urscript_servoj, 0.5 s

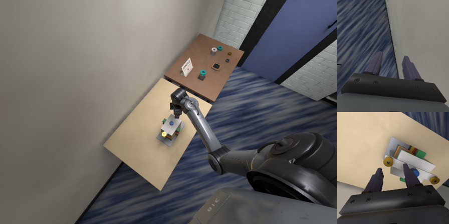R joints 4 -2 16 93 -21 -97 -45, 444 -319 218, 0 0 -100, -76 65 0, 54. L joints 92 9 113 100 27 -15 75, 305 766 418, 3 65 -76, 100 -4 0, 54. Torso joints 708. Base. Head -41 65. Camera 206 -39 1019, 32 -27 -91, -65 -76 0
servoj([0.0700, -0.0262, 0.2834, 1.6275, -0.3683, -1.6975, -0.7829]) # right
rq_move(108) # right
servoj([1.6080, 0.1604, 1.9753, 1.7396, 0.4770, -0.2536, 1.3158]) # left
rq_move(108) # left
set_torso([0.708])
set_base([0.000, 0.000, 0.0000])
set_head([-0.7127, 1.1394])

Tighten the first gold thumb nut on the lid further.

servoj([0.0856, 0.0184, 0.3221, 1.5092, -0.5503, -1.5971, -1.0581]) # right
rq_move(107) # right
